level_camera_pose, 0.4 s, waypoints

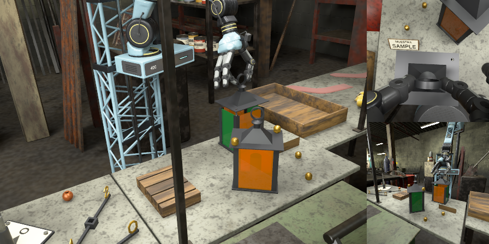R 198 414 1256, 19 93 -32, -87 1 -50, 36, tips 0 -31 176, 30 95 176, 0 28 178, -30 95 177. Base. Camera 1486, -3 42 90, 100 6 0
R550604564519593468413501450036t500500500i500500500m500500500r500500500 B500500500

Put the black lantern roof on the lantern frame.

R549604564519593467413501450022t500524492m500464485
